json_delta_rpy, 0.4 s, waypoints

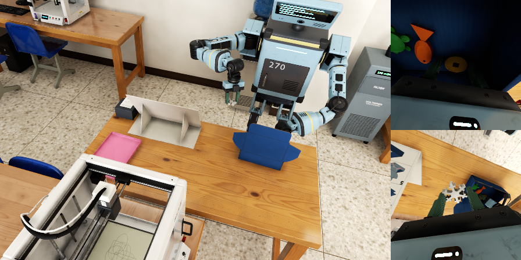R 394 -244 262, 13 9 -99, -58 82 0, 50. L 526 47 18, 26 -8 -96, 26 97 -1, 62. Base. Camera 1663 -91 1219, -70 -19 -69, -32 95 6

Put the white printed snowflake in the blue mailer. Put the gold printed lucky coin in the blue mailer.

{"right": {"position": {"x": 15.9, "y": 47.5, "z": -21.5}, "grip": 0.44}, "left": {"position": {"x": -2.8, "y": 0.9, "z": 56.0}, "rotation": {"roll": 0.0, "pitch": 0.1, "yaw": 0.0}}, "base": {"forward": 0.0, "left": 0.1, "turn_left": 0.0}}
